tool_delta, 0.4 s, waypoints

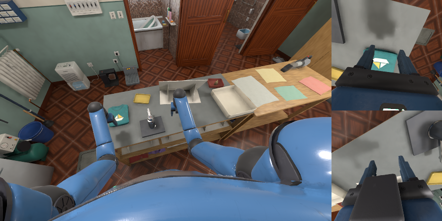R 84 726 457, 0 100 0, -100 0 -1, 60. L -402 741 366, 0 100 0, -96 0 -27, 60. Base. Camera 899, 0 83 56, 100 0 0

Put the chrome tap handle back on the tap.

R499499499 L500500500 B500500500
